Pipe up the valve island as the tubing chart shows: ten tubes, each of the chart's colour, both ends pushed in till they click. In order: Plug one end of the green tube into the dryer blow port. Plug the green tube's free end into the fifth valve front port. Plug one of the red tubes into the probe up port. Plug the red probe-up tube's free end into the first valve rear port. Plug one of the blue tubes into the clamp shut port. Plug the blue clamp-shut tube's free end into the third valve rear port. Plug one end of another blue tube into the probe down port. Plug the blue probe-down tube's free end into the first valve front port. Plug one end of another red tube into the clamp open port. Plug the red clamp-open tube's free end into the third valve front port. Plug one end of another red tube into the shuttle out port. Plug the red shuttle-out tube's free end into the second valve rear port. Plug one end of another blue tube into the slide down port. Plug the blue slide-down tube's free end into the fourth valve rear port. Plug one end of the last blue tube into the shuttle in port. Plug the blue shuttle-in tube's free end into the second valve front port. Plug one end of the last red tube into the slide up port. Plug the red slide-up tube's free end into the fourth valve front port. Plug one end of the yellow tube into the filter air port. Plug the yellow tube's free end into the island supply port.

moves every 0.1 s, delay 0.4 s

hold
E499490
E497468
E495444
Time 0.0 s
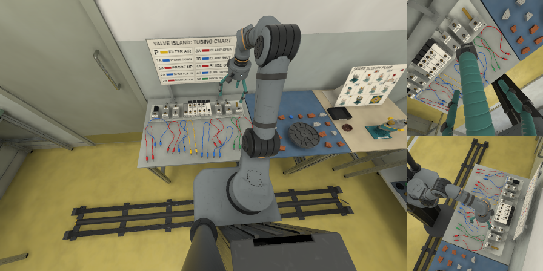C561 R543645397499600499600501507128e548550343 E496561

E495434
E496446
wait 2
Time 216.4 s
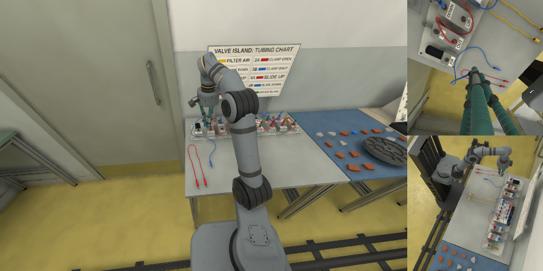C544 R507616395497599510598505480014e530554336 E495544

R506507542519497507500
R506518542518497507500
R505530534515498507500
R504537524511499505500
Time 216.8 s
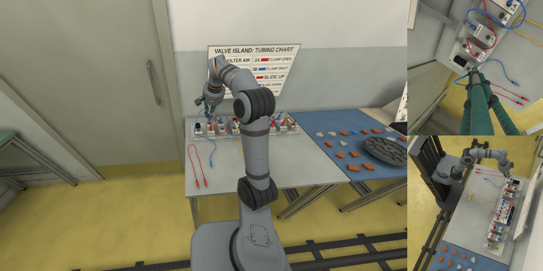C544 R509615412487592536597519487014e537551331 E495544

R503534515506499503500
R502525509
R501514504501500500500
hold
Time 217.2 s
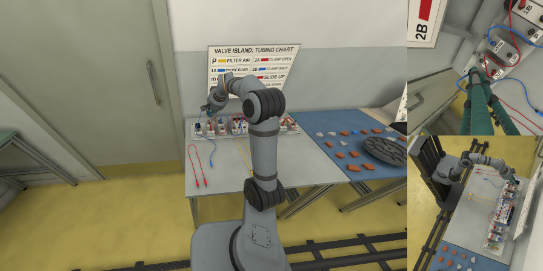C544 R510627424479583551596528493014e543552332 E495544

hold
hold
hold
hold
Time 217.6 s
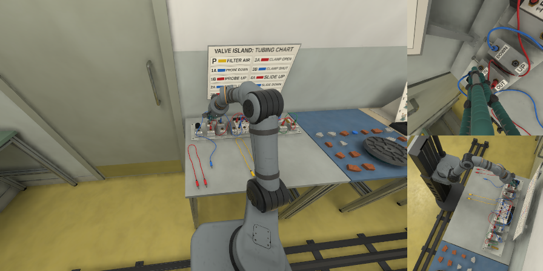C544 R511633427478582553595529494014e544554335 E495544

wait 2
R500501500
R500503500
R501504500
R501504500
R501504500
R500504500
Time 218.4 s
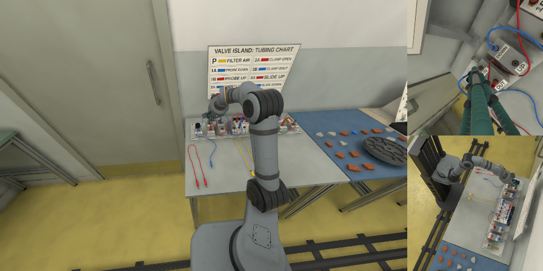C544 R511634427478582553596529494014e543554335 E495544

R500505500
R500506500
R500506500
R500505500
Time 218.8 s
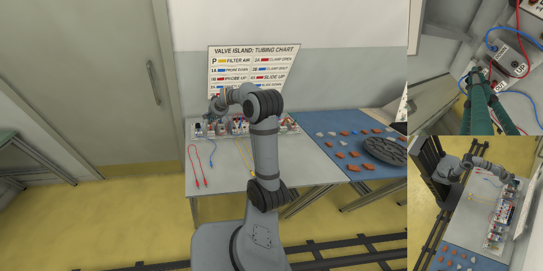C544 R511635427478582553596529494014e544555335 E495544

R500505499
R500505499
R500505500
R500506501
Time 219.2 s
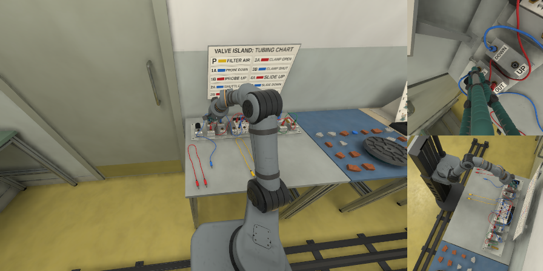C544 R511638427478582553596529494014e544555336 E495544

R499507501
R499508501
R499509501
R500509500
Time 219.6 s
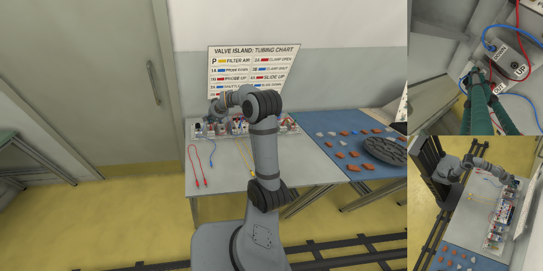C544 R511639427478582553596529494014e544555337 E495544

R500501501500500500500
hold
hold
hold
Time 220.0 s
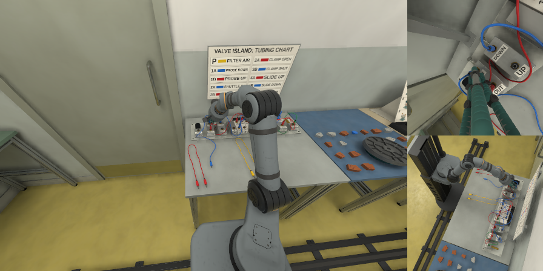C544 R511640427478581554595529495014e544556337 E495544

R499500500500500500500
hold
hold
R500503500
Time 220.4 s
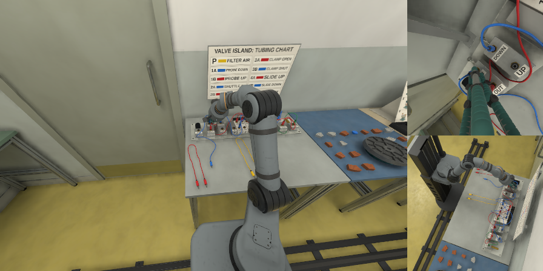C544 R511640427478582553595529494014e544556337 E495544

R500507499
R500511499
R500514498
R500517498
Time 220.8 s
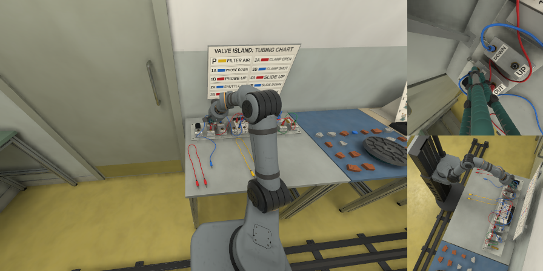C544 R511640427478582554595529495014e543556337 E495544

R500519498
R500517498
hold
hold
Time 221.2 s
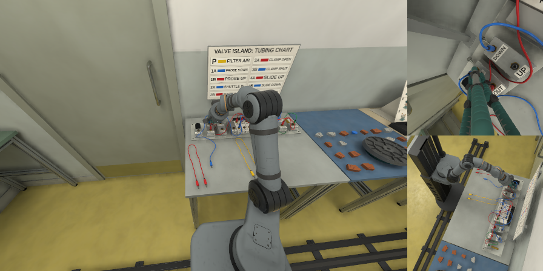C544 R511642427477580556595530495014e544556337 E495544

R500511499
R500506500
R499502500
R499499501
hold
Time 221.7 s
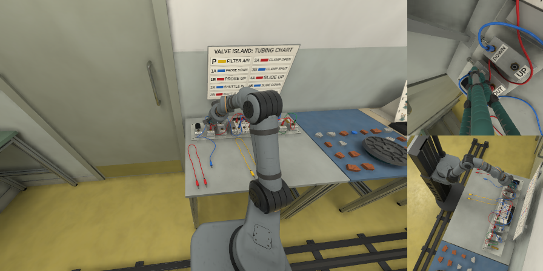C544 R511642427477580555595530495014e544556337 E495544

hold
R499499500
hold
hold
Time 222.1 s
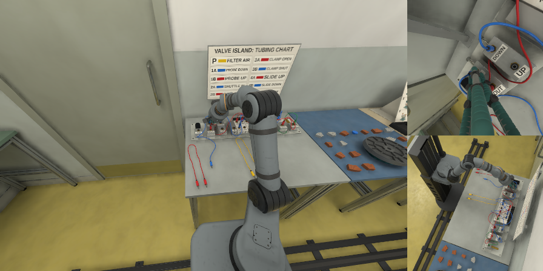C544 R512641427478582553596529494014e543556337 E495544

R499499500500500500513
hold
hold
hold
hold
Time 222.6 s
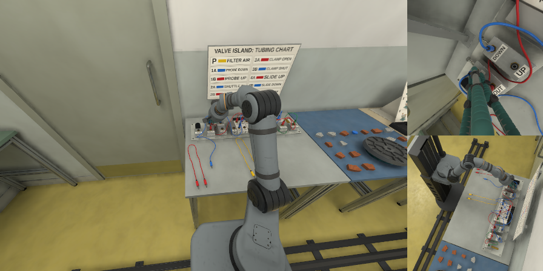C544 R511641427478582553596529494017e543556337 E495544

hold
R502494495
R505480487
R508468478499500500500
R510461471498501499500
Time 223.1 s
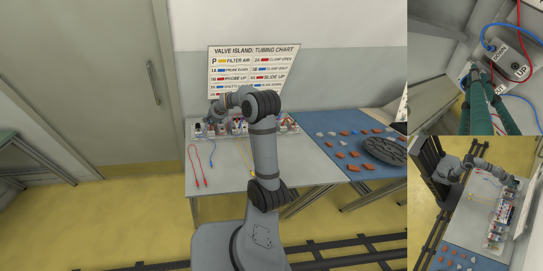C544 R511641427478582553596529494027e543556337 E495544

R508464469493501497500
R505471469487502495500
R502480471483503494500
R500489471482503493500
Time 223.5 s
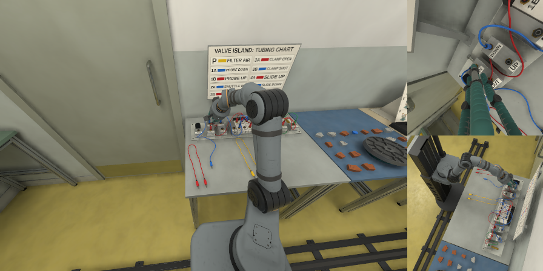C544 R514631420478582552596529494027e547550327 E495544

R498496472482503493500
R495500473481503493500
R494504475481503493500
R494508476482503494500
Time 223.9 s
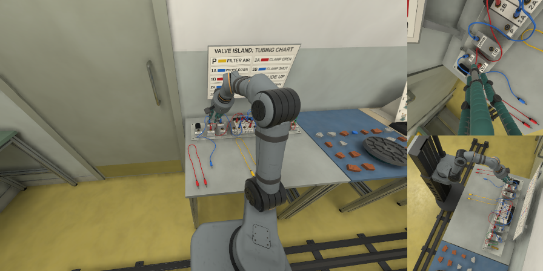C544 R516619405487593534597519486027e543548324 E495544

R494509477482503494500
R494510478482503494500
R493513479481503494500
R494514479481503495500
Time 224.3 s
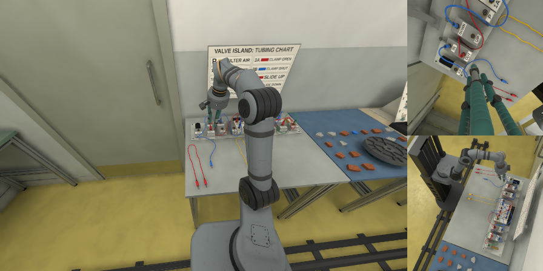C544 R514620395496599511598507480027e536552332 E495544

R494516479481502495500
R495518479482502495500
R494521479482502495500
R494523479482503495500
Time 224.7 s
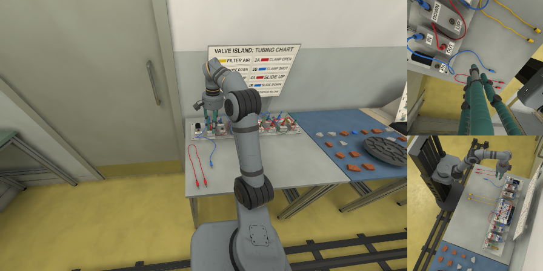C544 R511624385504599485597493476027e527559343 E495544

R494523480483503496500
R495521483487502497500
R498514488492501498500
R499506494
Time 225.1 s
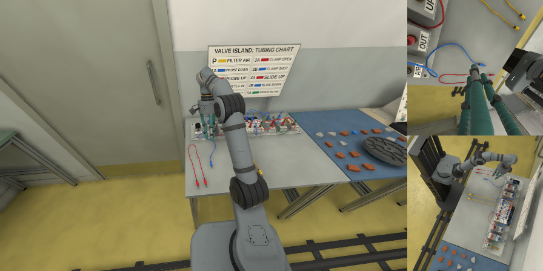C544 R509631376510591459595479477027e521568353 E495544

hold
hold
hold
hold
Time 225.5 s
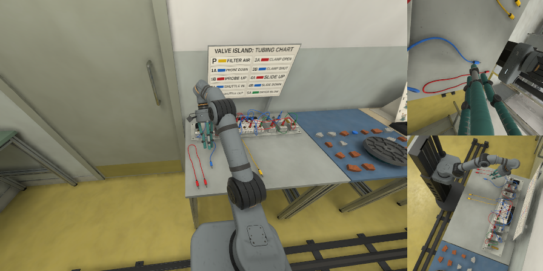C544 R507639370512582444593471478027e518574356 E495544

R503506491494501499500
R505512483488503498500
R506515481484504497500
R506516481483505497500
R506519482484504498500
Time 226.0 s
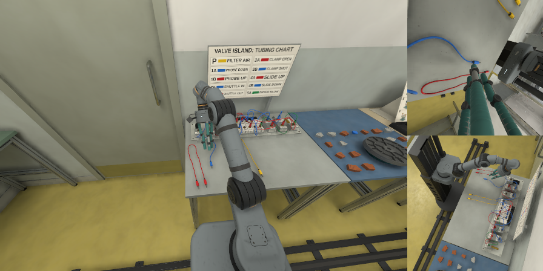C544 R507639369512581443593471478027e518574357 E495544

R505520484486503498500
R503518489492502499500
R501515495
R501508499
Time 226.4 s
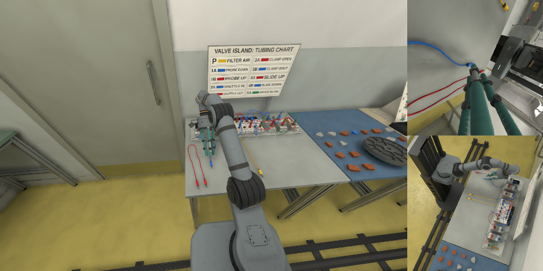C544 R510647360511563423590462481027e519584363 E495544

R500502500
R500500501500500500500
hold
hold
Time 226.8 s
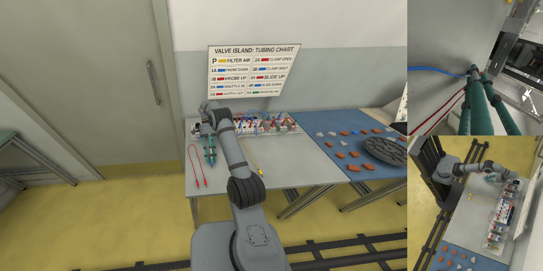C544 R511653357510557418590459482027e519589366 E495544

hold
R500501500501500500472
R500502500
hold
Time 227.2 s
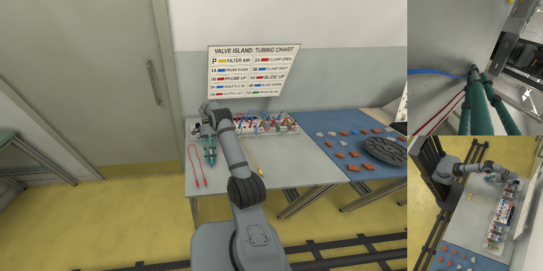C544 R511653357510557418590459482027e519589366 E495544

hold
hold
hold
hold
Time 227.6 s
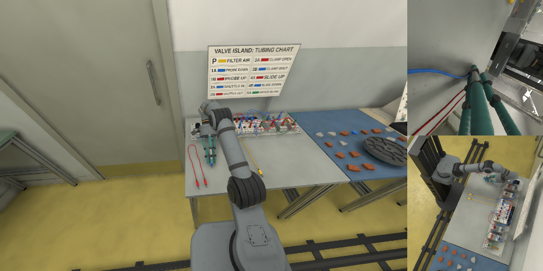C544 R511654357509557419590460482016e519589366 E495544

hold
hold
R500485500501500500500
R500468500503500500500
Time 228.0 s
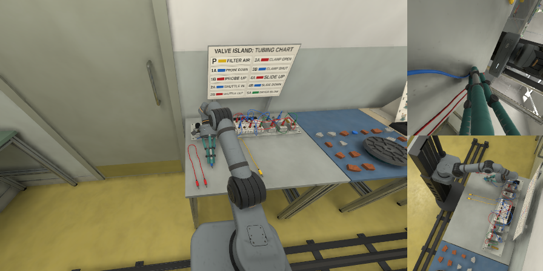C544 R511654357510557419590460482014e519589366 E495544

R502456501508500501500
R505453503512500501500
R511455510515500501500
R517461516516500501500
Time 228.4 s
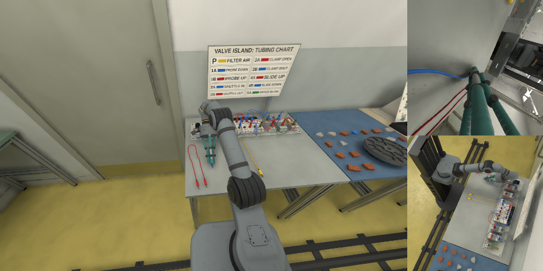C544 R511647357509560420590460481014e520583363 E495544

R522471522517500502500
R525480525517500502500
R525486526517501502500
R524490526518500501500
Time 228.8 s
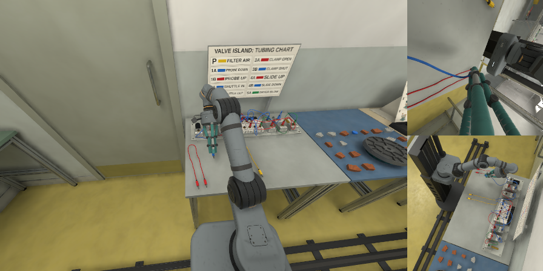C544 R514630361508574434591467473014e525567353 E495544

R524492525519500501500
R524491525519500502500e522484479
R524491524519500502500
R524492524519500502500
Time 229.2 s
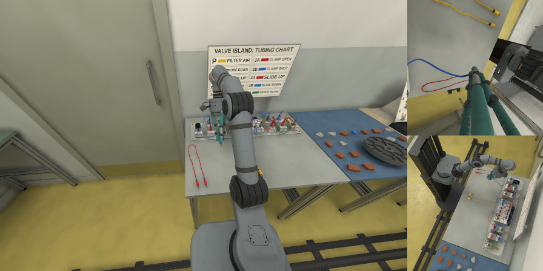C544 R524621371504589455591478466014e533560347 E495544

R522493523519500502500
R522493523519500502500
R524493524519500502500
R525493524519500502500
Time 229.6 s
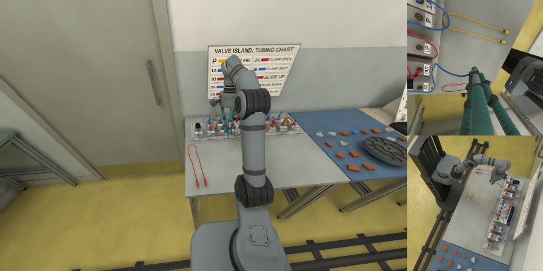C544 R536618383502599484592492461014e541553337 E495544

R525494524519500502500
R525495525519500502500
R527497526519500502500
R528501528519500502500
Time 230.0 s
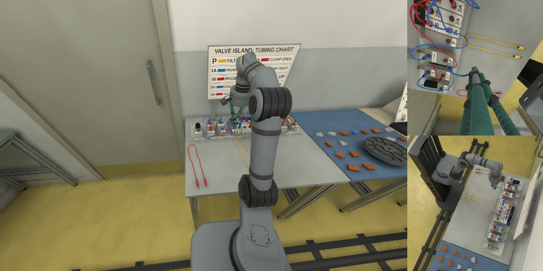C544 R545616392499600508592504460014e548548327 E495544

R528511529518500502500
R527522528518500502500
R522532523515500501500
R516537515510500501500
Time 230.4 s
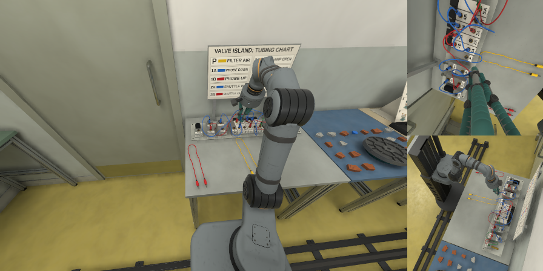C544 R556614404496593535591518463014e555546319 E495544

R510533509505500500500
R506524506
R502513502
R500505500
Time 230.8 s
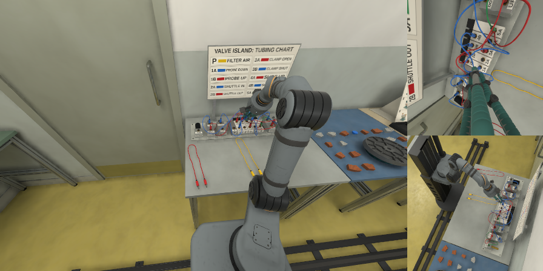C544 R566625415494583556590528468014e561547319 E495544

hold
hold
hold
hold
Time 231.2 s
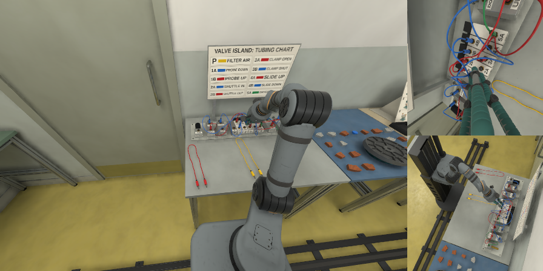C544 R568633417494581558590529469014e564548322 E495544

hold
R500501500
R500503500500500501500
R500504499500500502500
R500504499
R500504499500500502500
R499504500
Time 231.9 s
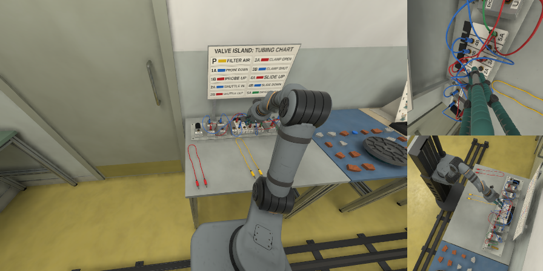C544 R568634417493581558590530469014e564548322 E495544

R500504500
R500505500
R500505500
R500505500
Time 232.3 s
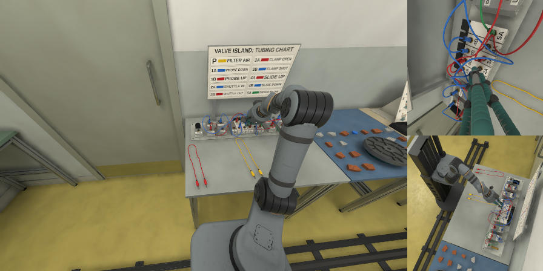C544 R568635417492581558590532469014e565549323 E495544

R500505500
R500504500
R499505500
R499506500
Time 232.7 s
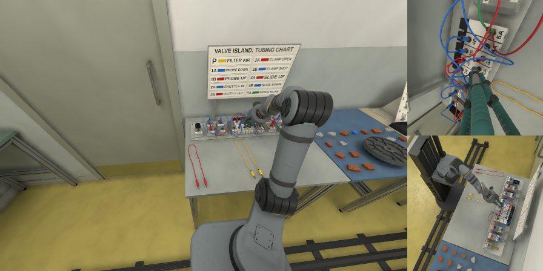C544 R568638417492581558590532469014e566549324 E495544

R499507500
R499508500
R499508500
R499508500
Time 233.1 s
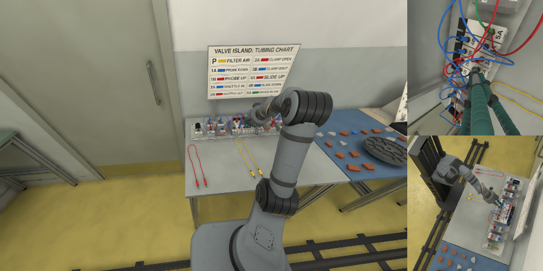C544 R568639417492581559590532469014e566550324 E495544

R499510500
R500501501499500500500
hold
hold
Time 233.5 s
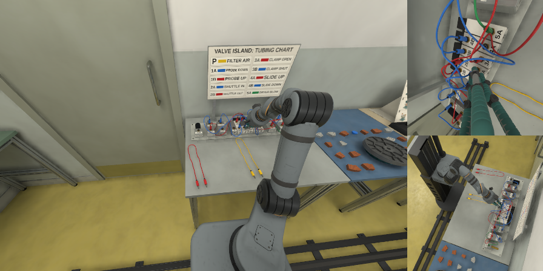C544 R568640417492580559590532469014e567550325 E495544

hold
hold
hold
R499504500499500501500
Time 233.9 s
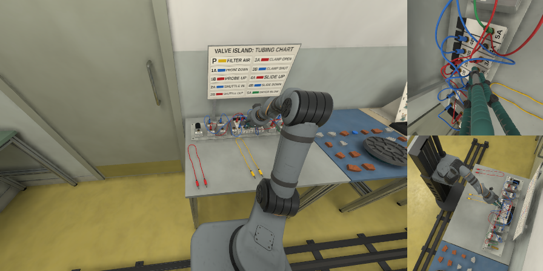C544 R568640417492581558590532469014e567550325 E495544

R499508499
R499512499
R499515498
R499517498
R499517497
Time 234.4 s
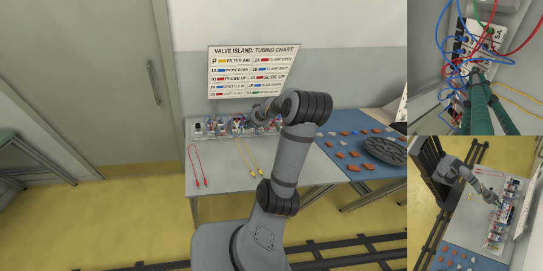C544 R568640417491580559589532469014e567550325 E495544

R499518497
hold
hold
R499512499
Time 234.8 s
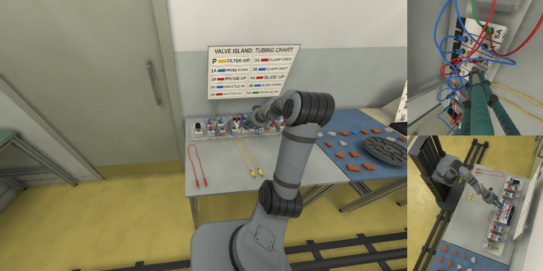C544 R569641417492579561589533469014e569551325 E495544

R499507500
R499502500
R499499500
hold
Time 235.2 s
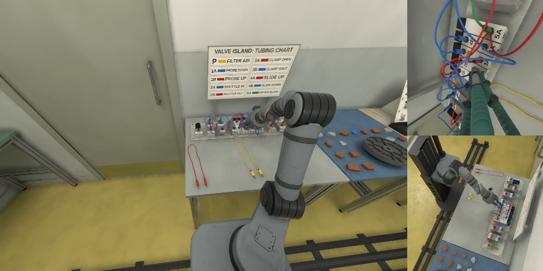C544 R569641417492579561589533470014e569550325 E495544

R499499500
hold
hold
R499499500500499500513
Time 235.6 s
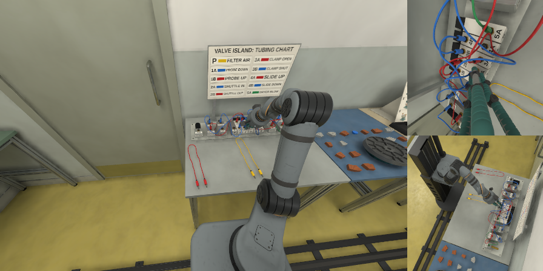C544 R568641416491581558589532468014e567550325 E495544

hold
hold
hold
hold
hold
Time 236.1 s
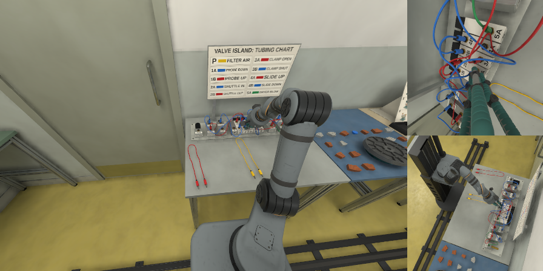C544 R568641417491581558590532469021e567550325 E495544

R501492495
R502479485
R500468474
R495464467498500500500
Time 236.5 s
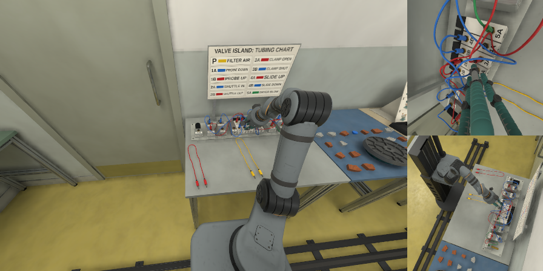C544 R568641417491581558590532469027e567550325 E495544

R485468463494500500500
R474478462489499499500
R465488463485498498500
R460495465483498497500
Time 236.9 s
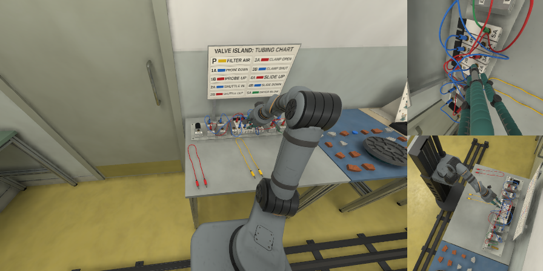C544 R568631409491581558590532469027e564545312 E495544

R459499467481498497500
R459500468480498497500
R459501470480498497500
R460502471481498497500
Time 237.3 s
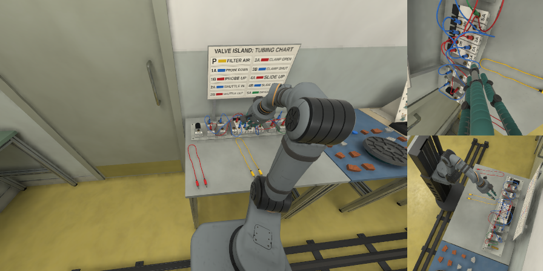C544 R556622392491589544591525467027e555544303 E495544

R460502471481497497500
R461502472480497497500
R461504472480497496500
R461507472481497496500
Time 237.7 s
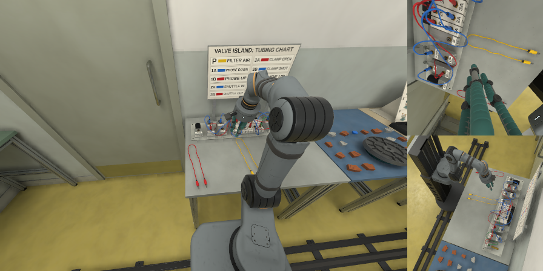C544 R539622379495598518593511464027e547544308 E495544

R461511472481497496500
R461514472481497496500
R461517472482497496500
R460520471482498496500
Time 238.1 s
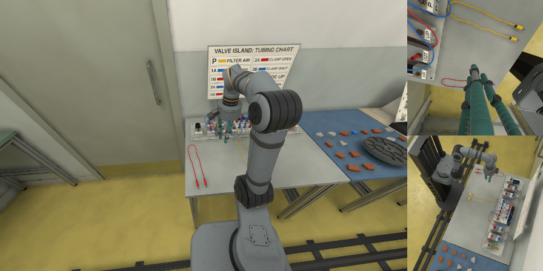C544 R523623366500599490594496467027e537546319 E495544

R462522472484498496500
R464522474486498497500
R469519477489498498500
R477514483493499499500
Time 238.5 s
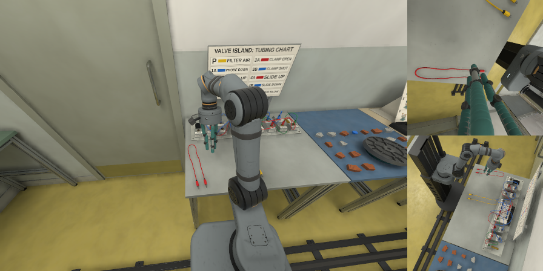C544 R504630352509591460595480475028e522551330 E495544

R485508489496500500500
R494503496498500500500
hold
hold
